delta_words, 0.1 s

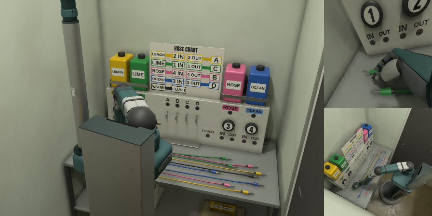R -314 1043 1663, -72 58 38, 53 9 85, 2, tips 15 34 124, 16 58 125, 7 44 65. Base. Camera 1072, 0 45 89, 100 -1 0

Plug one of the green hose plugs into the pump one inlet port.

R right 1 up 15 away 8 tipnear 5 cw 5 tipleft 6 close 2t503511497i502489497m500500498 B500500500
